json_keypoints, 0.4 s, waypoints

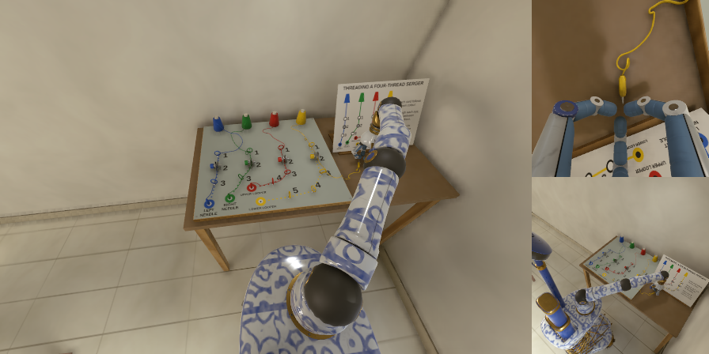R 585 -370 787, -4 2 -100, 84 54 -2, 13, tips 0 -14 133, 12 7 132, -13 7 132. Base. Head -6 51. Camera 15 142 1426, 62 -7 -78, -11 -99 0
{"arm": {"points": [589.0, -373.2, 907.0, 570.8, -379.2, 787.4, 598.3, -361.4, 786.8], "thumb": [0.0, -14.3, 132.7], "index": [12.4, 6.8, 132.1], "middle": [-12.7, 7.4, 132.4]}, "base": [0.0, 0.0, 0.000], "head": [-0.113, 0.897]}

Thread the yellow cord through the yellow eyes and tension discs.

{"arm": {"points": [590.9, -369.9, 878.0, 573.0, -376.4, 758.5, 599.7, -357.8, 757.9], "thumb": [0.0, -14.3, 132.8], "index": [12.6, 6.9, 132.2], "middle": [-13.0, 7.5, 132.5]}, "base": [0.0, -0.1, 0.000], "head": [-0.111, 0.897]}
